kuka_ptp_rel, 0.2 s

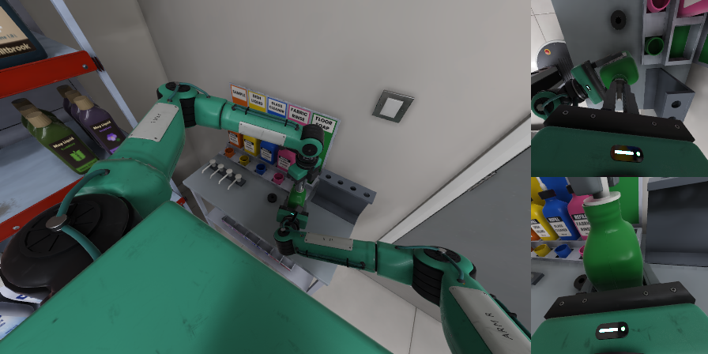R joints 58 -1 -115 88 -19 -82 -70, 541 166 82, 92 25 -29, 26 -96 0, 62. L joints 85 41 -99 110 82 -79 143, 532 161 200, 0 0 -100, 95 -30 0, 13. Torso joints 709. Base. Camera 119 44 736, 54 35 -76, 55 -84 0

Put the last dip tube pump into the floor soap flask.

R: GRIP(57.4)
L: PTP_REL {A1 -0.01, A2 0.13, A3 0.04, A4 -0.02, A5 -0.01, A6 0.11, A7 -0.14}
L: GRIP(35.8)
